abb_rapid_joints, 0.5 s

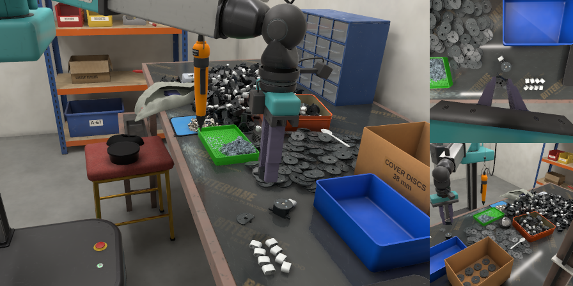R joints 42 82 215 0 -83 -34, 588 -489 845, -1 0 -100, -15 -99 0, 31. Torso joints 690. Camera 319 -1057 1196, 24 87 -43, 97 -26 2
MoveAbsJ [42.2,82.4,215.3,-0.1,-82.8,-33.5], vmax, fine, tool0;
g_MoveTo 31.1;
Set_torso [689.9];

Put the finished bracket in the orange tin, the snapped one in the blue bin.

MoveAbsJ [40.3,83.4,294.0,-0.2,-83.4,-53.5], vmax, fine, tool0;
g_MoveTo 0.0;
